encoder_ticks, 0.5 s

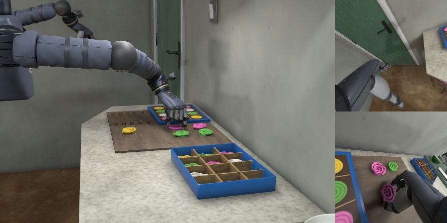R joints 85 11 -106 70 59 -92 122, 631 -102 24, 0 0 -100, 54 -84 0, 31, tips 15 14 124, 15 77 125, 6 44 69, -10 40 61, -21 40 55. L joints 67 107 -47 126 79 -79 51, 380 480 265, 0 0 -100, -88 -48 0, 96, tips 15 12 123, 21 -106 124, 4 -106 125, -13 -107 122, -28 -104 102. Torso joints 641. Base. Camera 148 -1454 436, 31 92 -24, 95 -32 0
3019,2174,847,2850,2719,1005,3436,31,15,14,124,15,77,125,6,44,69,-10,40,61,-21,40,55,2815,3269,1510,3482,2952,1146,2632,96,15,12,123,21,-106,124,4,-106,125,-13,-107,122,-28,-104,102,641,0,0,2048

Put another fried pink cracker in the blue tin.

3044,2196,862,2884,2726,982,3429,17,16,26,123,16,66,123,6,44,65,-10,41,58,-21,40,53,2815,3270,1510,3483,2952,1146,2632,96,15,12,123,21,-106,124,4,-106,125,-13,-107,122,-28,-104,102,641,0,0,2048
